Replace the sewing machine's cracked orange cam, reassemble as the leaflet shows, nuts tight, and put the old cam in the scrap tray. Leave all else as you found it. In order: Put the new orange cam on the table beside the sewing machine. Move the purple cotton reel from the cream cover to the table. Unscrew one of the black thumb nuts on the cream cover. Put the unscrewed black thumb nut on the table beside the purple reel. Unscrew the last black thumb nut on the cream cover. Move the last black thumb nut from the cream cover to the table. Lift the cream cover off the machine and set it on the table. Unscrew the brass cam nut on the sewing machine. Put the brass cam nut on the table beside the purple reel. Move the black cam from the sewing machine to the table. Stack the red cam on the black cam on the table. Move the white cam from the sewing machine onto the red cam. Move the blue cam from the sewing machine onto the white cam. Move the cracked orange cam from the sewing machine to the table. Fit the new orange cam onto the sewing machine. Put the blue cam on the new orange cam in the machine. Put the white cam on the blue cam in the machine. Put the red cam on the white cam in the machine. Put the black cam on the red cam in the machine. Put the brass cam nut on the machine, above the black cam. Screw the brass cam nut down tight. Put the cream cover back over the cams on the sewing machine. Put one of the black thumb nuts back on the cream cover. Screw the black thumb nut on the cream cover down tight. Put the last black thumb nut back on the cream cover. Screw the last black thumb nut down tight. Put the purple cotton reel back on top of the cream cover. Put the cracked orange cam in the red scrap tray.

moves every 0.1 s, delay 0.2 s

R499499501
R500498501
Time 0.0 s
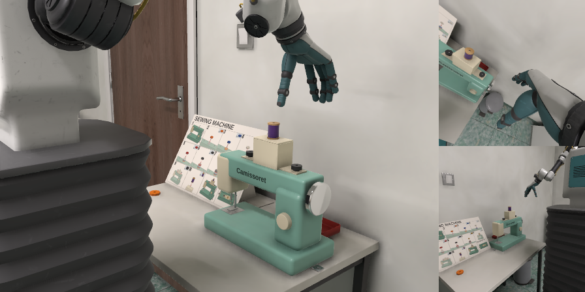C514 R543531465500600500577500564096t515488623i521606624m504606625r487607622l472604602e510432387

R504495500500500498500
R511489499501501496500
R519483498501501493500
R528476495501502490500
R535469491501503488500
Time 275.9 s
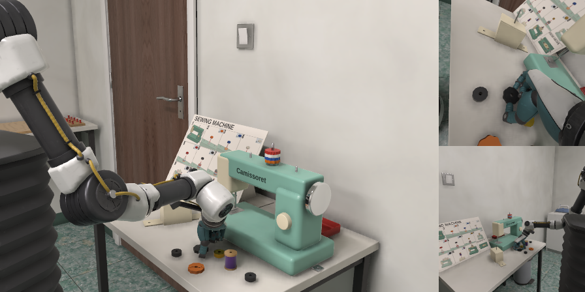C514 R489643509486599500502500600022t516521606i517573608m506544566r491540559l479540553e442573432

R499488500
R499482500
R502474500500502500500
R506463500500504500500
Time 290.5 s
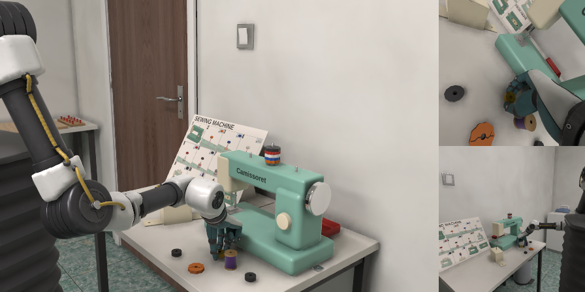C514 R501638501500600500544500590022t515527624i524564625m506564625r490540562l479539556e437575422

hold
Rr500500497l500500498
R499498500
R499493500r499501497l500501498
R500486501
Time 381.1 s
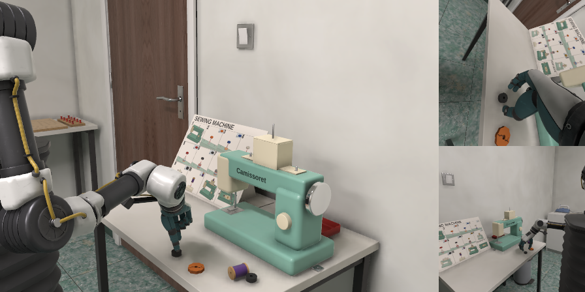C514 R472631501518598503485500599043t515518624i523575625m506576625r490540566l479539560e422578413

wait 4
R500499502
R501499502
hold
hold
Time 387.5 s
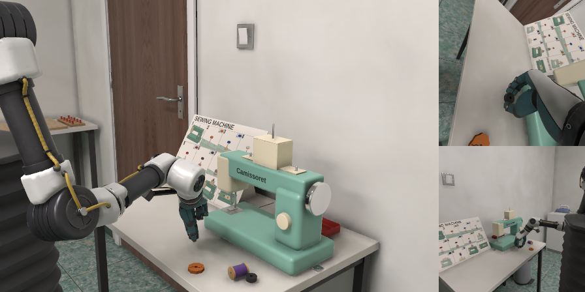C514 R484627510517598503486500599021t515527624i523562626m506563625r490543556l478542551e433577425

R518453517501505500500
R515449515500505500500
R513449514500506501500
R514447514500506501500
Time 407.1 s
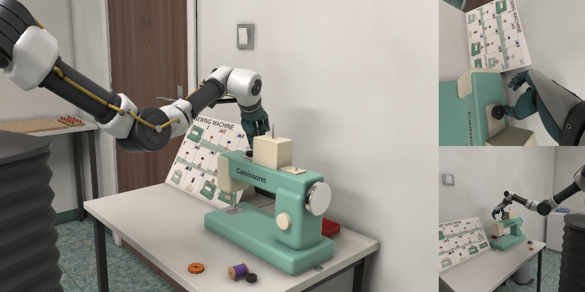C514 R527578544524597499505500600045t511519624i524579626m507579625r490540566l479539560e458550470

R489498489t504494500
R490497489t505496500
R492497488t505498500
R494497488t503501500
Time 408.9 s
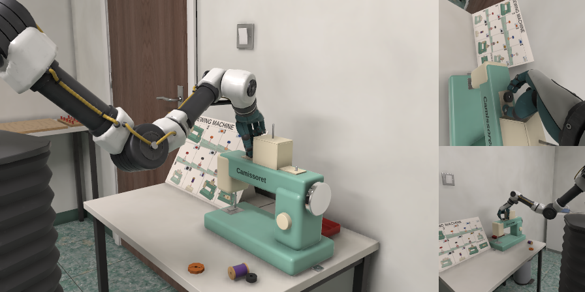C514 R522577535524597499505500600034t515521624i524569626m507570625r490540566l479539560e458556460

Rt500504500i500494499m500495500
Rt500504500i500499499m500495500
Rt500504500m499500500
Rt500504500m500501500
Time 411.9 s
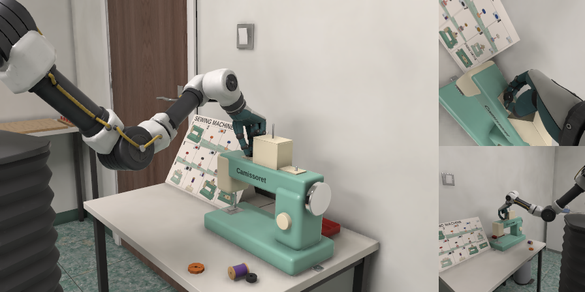C514 R522577535520597487554500584019t516530624i524564625m507563625r490543556l478542551e449559468

R499497501500507500500
R499497501500512500500
R499497501500516499500
R499498501500514499500
R499497501500510500500
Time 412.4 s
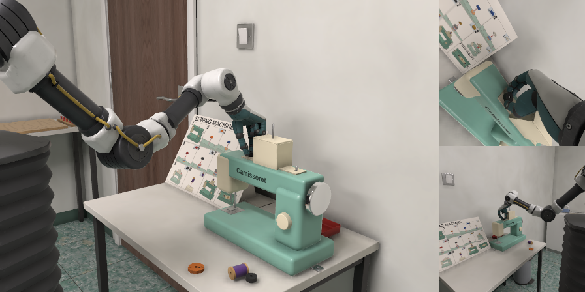C514 R522577535518597484564500577019t516530624i524564625m507563625r490543556l478542551e447558471

R499497500500505500500
hold
hold
Rt503528489i498486495m499487494
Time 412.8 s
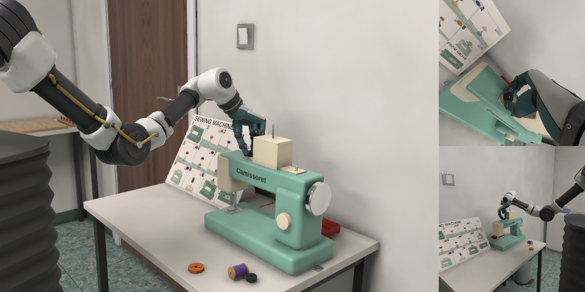C514 R522577535516597482573500568019t516530624i524564625m507563625r490543556l478542551e446557473

Rt501510498i499495499m500495499
Rt500499500i500501500m500501500
Rt500497500i500503500m500503500
R499498500t500496500i500505500m500505500
Rt500490500i500512500m500511500r500498504l500499504
Rt500490500i500508500m500509500l500499503
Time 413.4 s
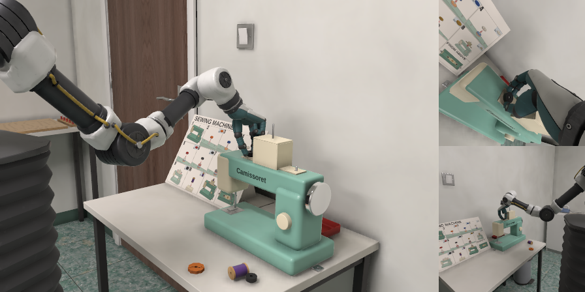C514 R522577536516597482573500568026t515526624i524567625m506566625r490543556l478542551e446557473

Rt500495500i500504500m500505500r500498507l501498506
Rl500499503
Rt500502500l500500503
Rr500500502l500500502
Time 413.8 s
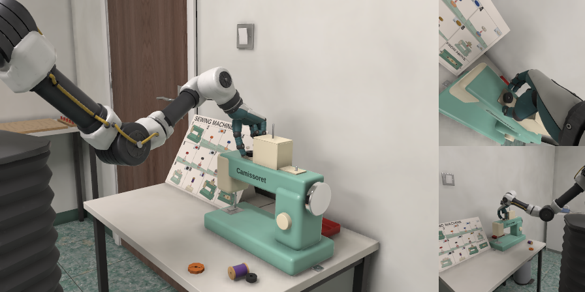C514 R522577536516597482573500568041t515518624i524574625m506574625r490541562l478539556e446557473

Rr500500502
Rr500500502
Rl501500501
Rr500499501
R498498499500497500500
R498498499500492500500r500500501
R499498499500484500500
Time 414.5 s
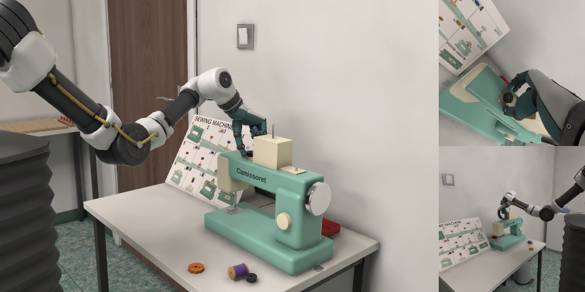C514 R522577536516597482573500569040t515519624i524574625m506574625r490540566l479539559e446557473

R499498499501477500500
R498498498501471500500
R498498497500467500500
R498497498500469500500
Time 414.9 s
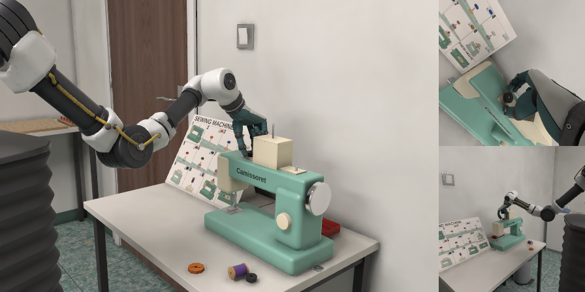C514 R522577536520597487553500585040t515519624i524574625m506574625r490540566l479540559e450559467

R498498499501473500500
R499498499501480500500
R499498499500487500500
hold
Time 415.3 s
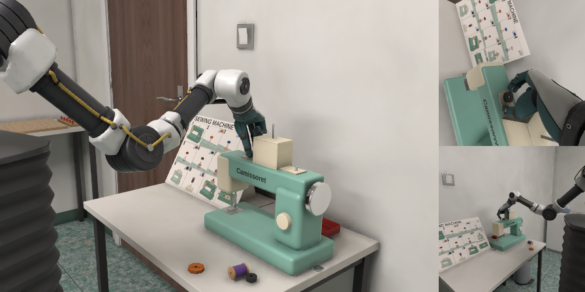C514 R522577535524597497511500599040t515519624i524574625m506574625r490540566l479540559e457557461

hold
hold
Rt500505500i500496500m500495500
hold
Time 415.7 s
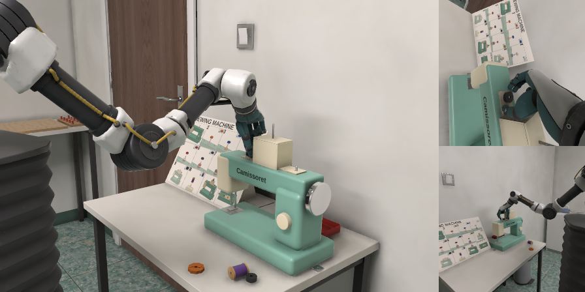C514 R522577535524597498506500600040t515519624i524574625m506574625r490540566l479540559e458556461

Ri500496500m500495500
Rt499504500i500496500m500495500
Ri500496500m500495500
Rt500504500i500496500m500495500
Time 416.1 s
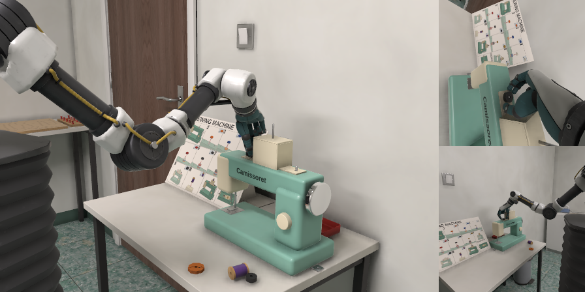C514 R522577535524597498506500600029t515524624i524569625m506568625r490540566l479540559e458556460

Rt500504500i500496500m500495500
Rt500504500i500496500m500499500
Rt500501500i499500500m500499499
Rt501515496i499494498m500492497r500500498l500500499
Rt503528490i498487496m499486494r500500497l500500497
Rt504533486i498484494m499483492
Ri498485495r500500497
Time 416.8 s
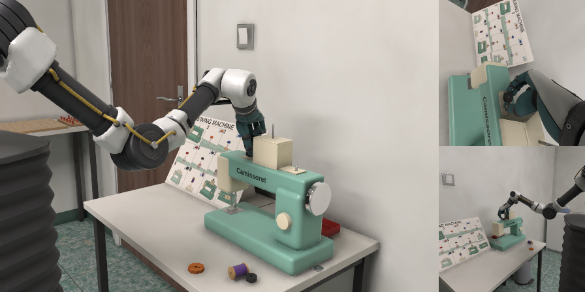C514 R522577535524597498506500600021t515528624i524565625m506564625r490540565l479540559e458556460

Ri498484495r500500497l501501498
Rt502526491i498486496m500487495l501501498
Rr500500497l501501498
Rt502526490l500500498
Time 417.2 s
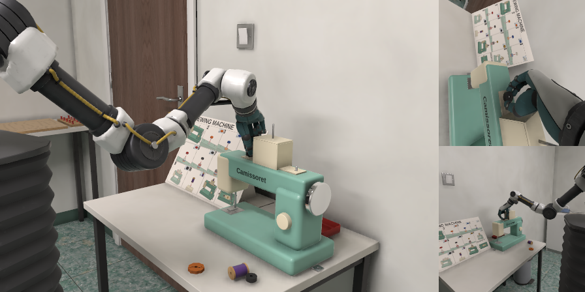C514 R522577535524597498506500600019t515529624i524564625m506563625r490540561l479540555e458556460

Rr500501497l500500498
hold
R498498500500501500500r500501498l500501498
R498498500500504500500
R498498500500510500500r499501498
R498498501500517500500t503529489m499486494
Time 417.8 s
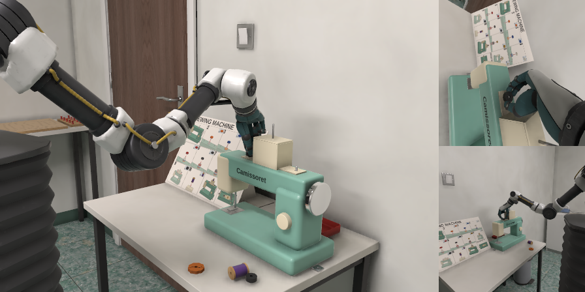C514 R522577535524597498507500600019t515529624i524564625m506563625r490541558l479541552e457556461

R498498501500522500500t503527490
R499498501500524499500t505529489m499485493r500501499
R499498501500520499500t506532486i497485494m499483492
R499498500500514499500t507536484i497483493m499482491
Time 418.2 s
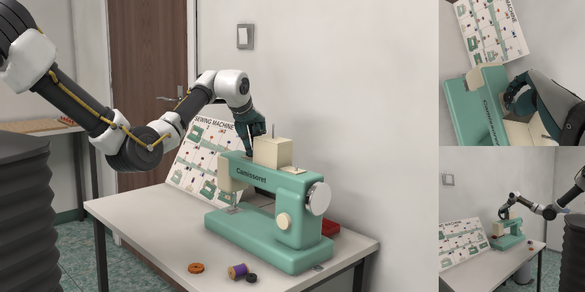C514 R522577535522597493532500595019t513529624i524563625m506563625r490542556l478542551e452559464

R499498500499508500500t508537483m499481491
R499497500499504500500
hold
hold
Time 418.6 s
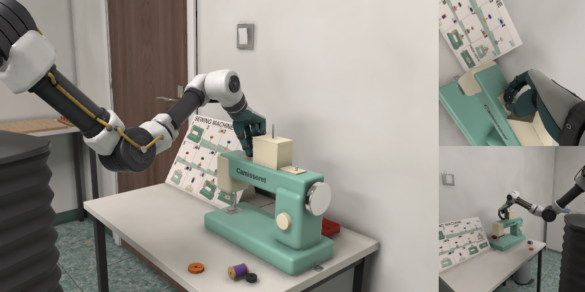C514 R522577536521597488548500588018t512529624i524562625m506562625r490543556l478542551e450559467

hold
Rt509538482
hold
R499497499
hold
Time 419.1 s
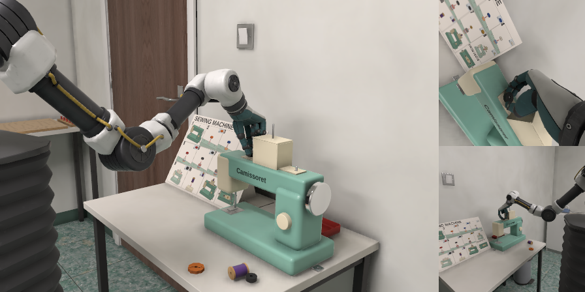C514 R522577535521597488549500587018t512529624i524562625m506562625r490543556l478542551e450559467

hold
R498497500500503500500
R499497500500507500500t509537482i496482493
R499497500500512500500
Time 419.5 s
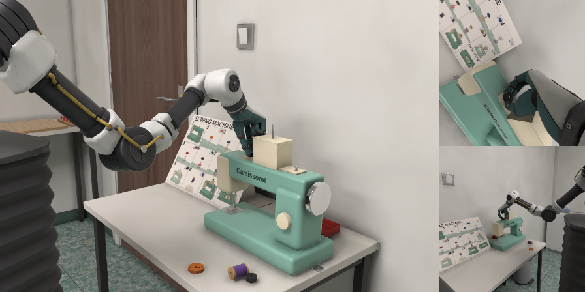C514 R522577535521597488549500587018t513530624i524563625m505562625r490543556l478542551e450559467

R499497500500516499500
R499497500500514499500
R499497500500510500500
R499497500500505500500
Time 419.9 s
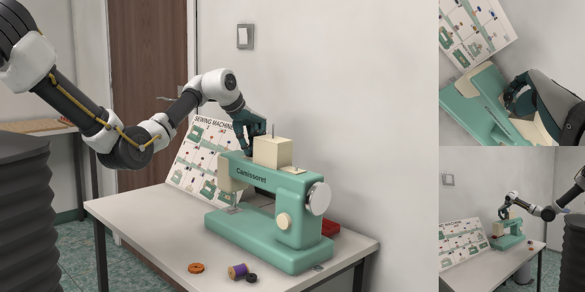C514 R522577535519597485563500577018t514529624i523563625m505562625r490543556l478542551e447558470

hold
hold
Rt505520493i499490497m500491496
Rt499500500i500499500m500499500
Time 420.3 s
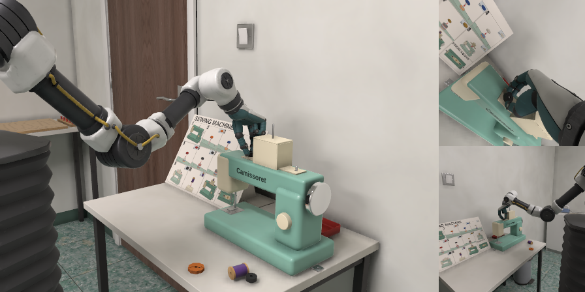C514 R522577535518597484568500574019t514529624i524563625m505562625r490543556l478542551e447558471

Rt500498500i500502500m500502500
Rt500497500i499505500m500504500
R498498499t501491500i499511500m500511500r500499502l500499502
Rt502490500i500513500m500511500r500497503l500499504
Rt501493500i500506500m501507500r500498506l500499503
Rt501499500r500499504l501499505
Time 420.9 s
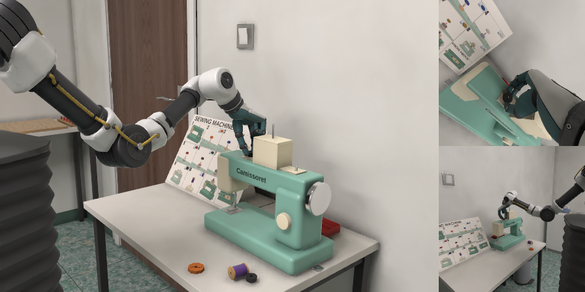C514 R522577535518597484568500573033t514522624i523571625m505570626r490542557l478541552e447558471

Ri500498500
Rr500500502l501499504
Rr500500502
Rr500500502
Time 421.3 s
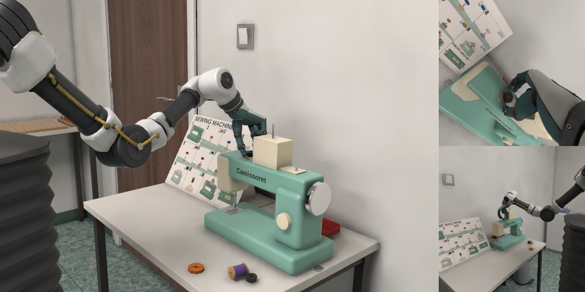C514 R522577535518597484568500573041t515519624i523575625m506574625r490540562l479539558e447558471

Rr500500502l500500501
Rr500500502
R498498500500498500500r500500502
R498498499500493500500
R499498499500484500500
R499498498500474500500
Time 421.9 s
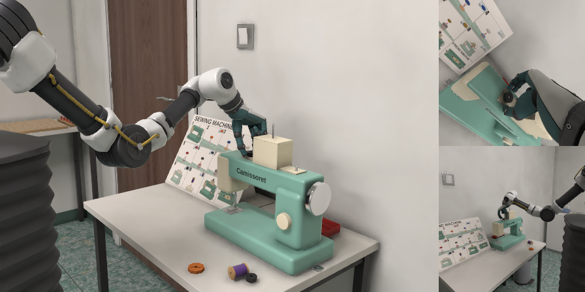C514 R522577536518597484566500575040t515519624i523575625m506574625r490540566l479539560e447558471

R498498498500467500500
R498498498500464500500
R498498498500469500500
R498498499501478500500
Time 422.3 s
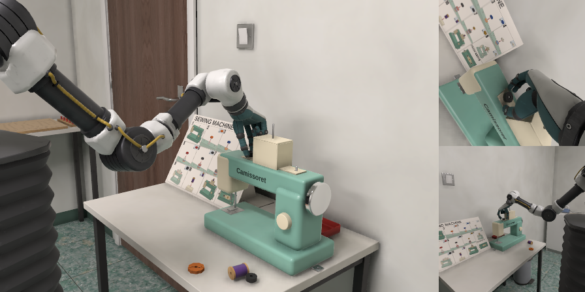C514 R522577535523597492533500594040t515519624i523575625m506574625r490540566l479539560e454558463

R498498500501487500500
hold
R499497499
hold
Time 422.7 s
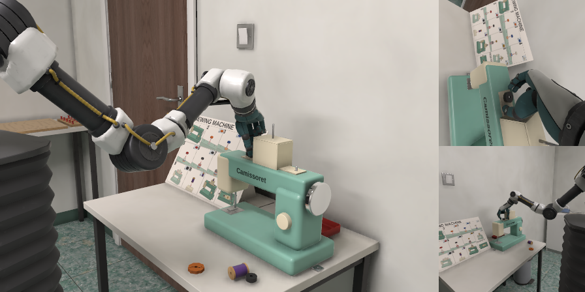C514 R522577535524597499505500600040t515519624i523575625m506574625r490540566l479539560e458556460

hold
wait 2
R498499500
hold
hold
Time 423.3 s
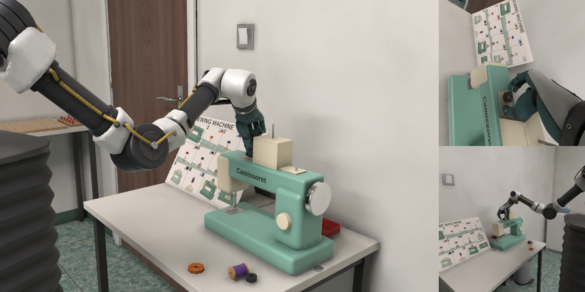C514 R522577535524597499505500600040t515519624i523575625m506574625r490540566l479539560e458556460

hold
Rt500505500i500496500m500495500
hold
Rt500505500i500496500m500495500
Rt500504500i500496500m500494500
Rt500504500i500496500m500495500
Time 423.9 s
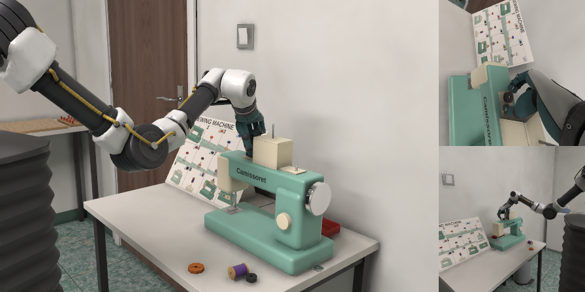C514 R522577535524597499505500600033t515523624i523571625m506570625r490540566l479539560e458556460

Rt500504500i500496500m500494500
Rt500504500i500496500m500499500
Rt500499500i500496500
R499499499t500499500i500496500
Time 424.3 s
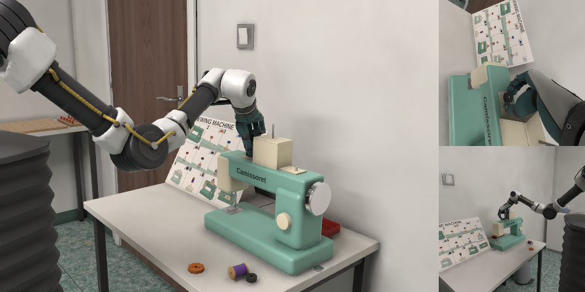C514 R522577535524597499505500600024t515527625i523566625m506566626r490540566l479539560e458556460

Rt500508498i500498499m500495498
Rt502523493i499491497m499488495r500501498l500500498
Rt503529490i498488496m499485494r500500497l501500497
Ri498487496
Rt502527490i498486496m500486494r500500497l501501497
Rt502527489i498486495r500500497
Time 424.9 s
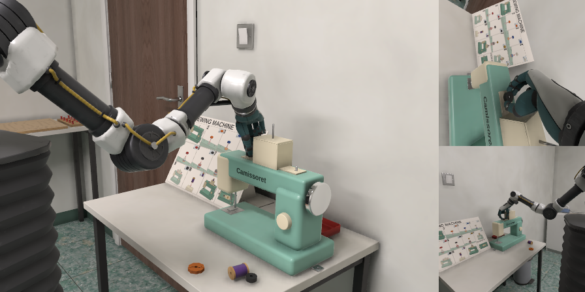C514 R522577535524597499506500600019t516530624i523565625m506564625r490540564l479539557e458556460

Rt502528489i498485495m500485494l500500498
Rt502530488m499484493r500500497l500500498
Rt503535484i497482493m499481491l500500498
R498498500500503500500t503536483r500501497l500501498
R499498500500507500500l500501498
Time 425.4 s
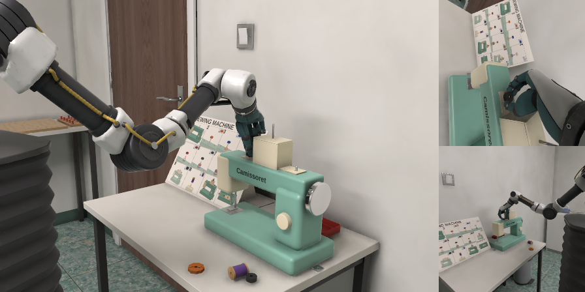C514 R522577535524597499506500600019t516530624i523564625m506563625r490540559l479540554e458556460

R499498500500514500500r500501498
R499498501500520500500
R499498501500523500500
R500498501500523499500t507536483i498483494r499501499l500501499
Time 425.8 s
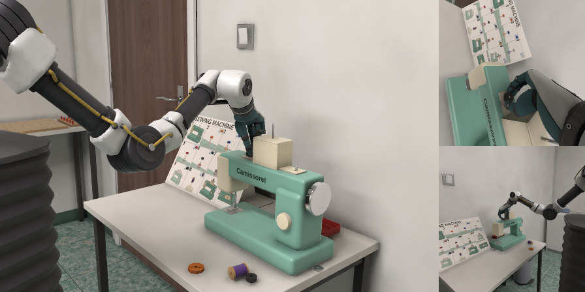C514 R522577535523597495524500597019t512530624i523563624m506564625r490541557l478541552e455558462

R500498500499518499500
R500498499499511499500t511537483i498485495r499501499
hold
R500497499500502500500
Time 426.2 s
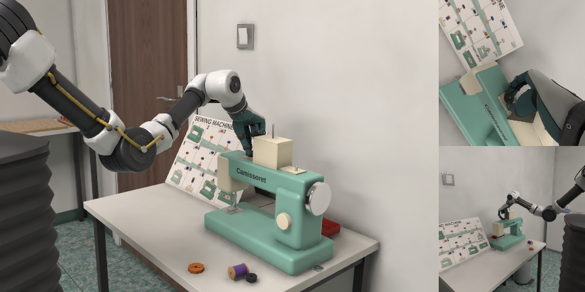C514 R522577536521597489547500588018t509530624i524562624m507564625r490542556l478542551e450559466

Rt513537483r500501500
hold
hold
Rt506520494i498492498m499490496
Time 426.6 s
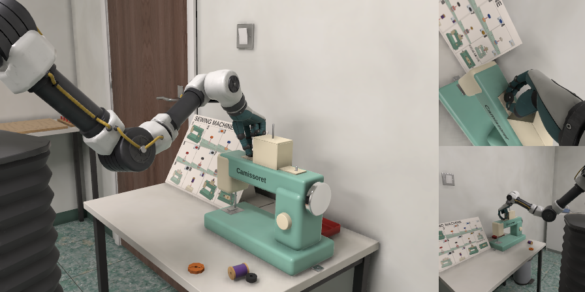C514 R522577536521597489548499588018t511530624i524562624m507563625r490543556l478542551e450559467

Rt499500500i500499500m500499500r500499500
Rt499498500i500502500m500502500
Rt500496500i500504500m500504500
Rt502490499i500511500m500510499r500499502l500499501
R499498499t504490500i500514500m500510500r500498503l501497503
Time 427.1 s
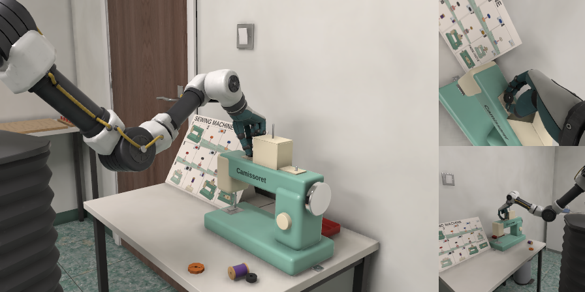C514 R522577536521597489548500587024t510526624i525564625m507566625r490542556l478542551e450559467

Rt504494500i499510500m500506500r500499506l500499504
Ri499502500l500499503
Rt501501500r500500503l500501504
Rt501501500r500500502l501499504
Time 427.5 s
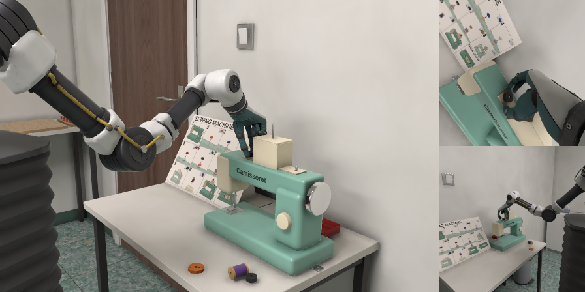C514 R522577535521597489549500587043t514518624i524577625m507574625r490540561l478540555e450559467

Rr500500502l501499504
Rr500500502
R498495499r500500502
R498489499r500500502
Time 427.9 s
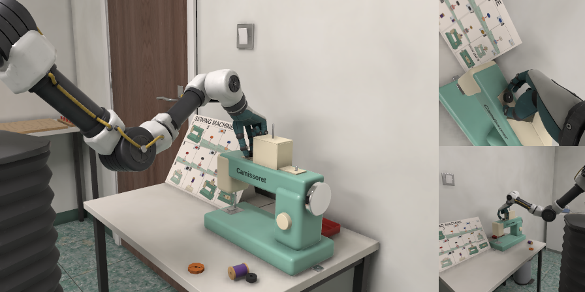C514 R522577535521597489548500587041t515519624i524575625m507574625r490540564l479539559e450559467

R498483499
R497479499
R491481494500501500500
R482486486500502501500
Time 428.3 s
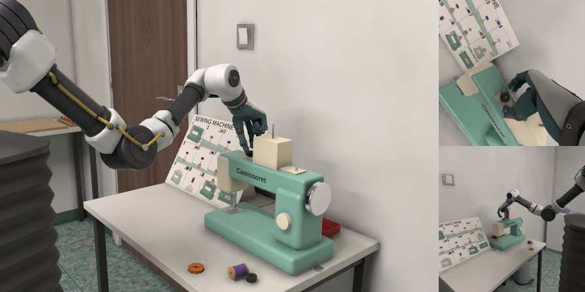C514 R522572535521597489548500587041t515519624i524575625m507574625r490540566l479539559e451558468

R473496476500503501500
R468505467501504502500
R469516462501505503500
R476526461502506503500
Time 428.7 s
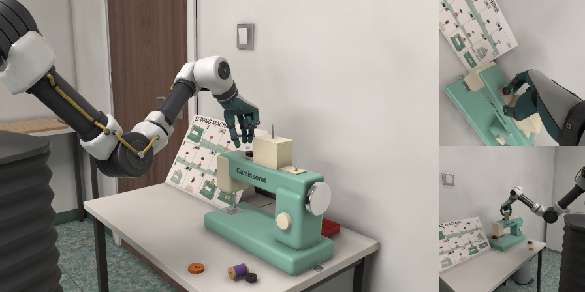C514 R513570526519598489552499585041t515519624i524575625m507574625r490540566l479539559e448564460

R485534462502507504500
R493539464502507504500
R499540467502508504500
R503542468503508504500
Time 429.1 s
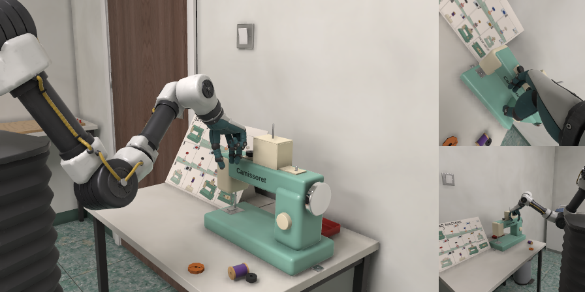C514 R506584510514599490560500580041t515519624i524575625m507574625r490540566l479539559e444572438

R506542468503508504500
R509541467503508504500
R512540467503508503500
R514540466503508503500
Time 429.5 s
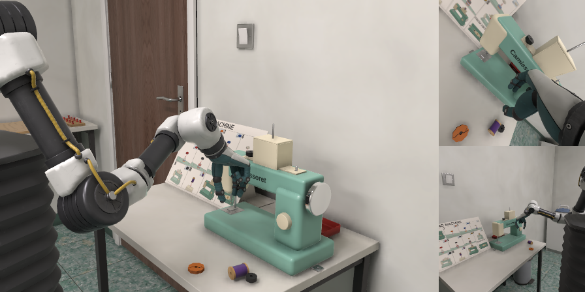C514 R508601497507600493569500573041t515519624i524575625m507574625r490540566l479539559e445571418

R515538466504508503500
R516536465503507502500
R515534466503506501500
R513531467502505501500
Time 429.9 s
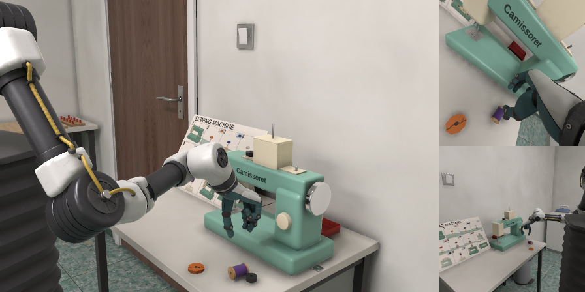C514 R515618483502600497576500565041t515519624i524575625m507574625r490540566l479539559e447566404

R510525473502504501500
R506517483
R502510493500501500500
hold
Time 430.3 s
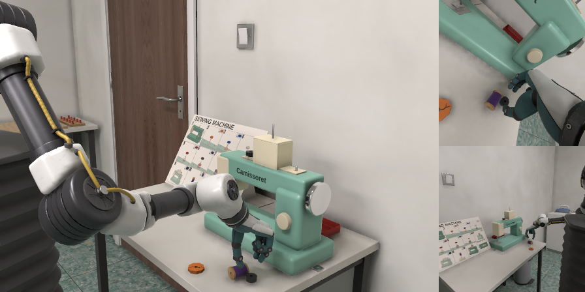C514 R520629472500600500580500560041t515519624i524575625m507574625r490540566l479539559e447563399

R499500501
hold
hold
hold
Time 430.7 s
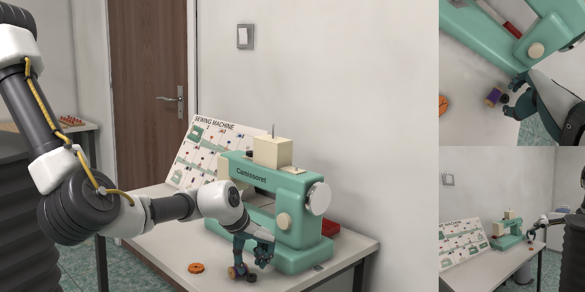C514 R520631471500600500580500560041t515519624i524575625m507574625r490540566l479539559e446564399

hold
hold
R500498502
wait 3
R499503500
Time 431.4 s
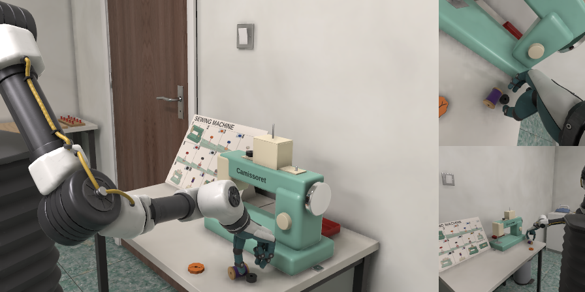C514 R520631472500600500580500560041t515519624i524575625m507574625r490540566l479539559e446564400

R500508500
R500512501
R501513501
R500511500
R500506500
